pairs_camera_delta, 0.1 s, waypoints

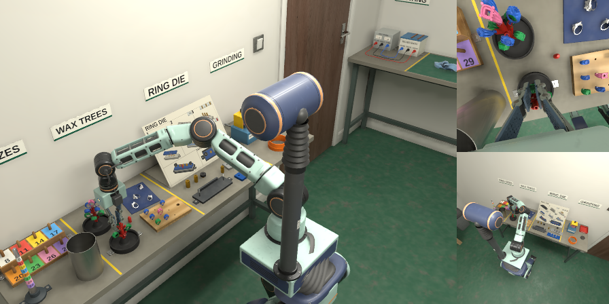R -421 271 1524, -1 82 58, 68 -42 61, 13. Base. Camera 1135, -3 -83 -55

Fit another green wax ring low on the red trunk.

position x=+1 y=+2 z=-1 rotation rx=+0.0 ry=-0.7 rz=-0.1 grip=-1 | base forward=+0 left=+0 turn_left=+0.0
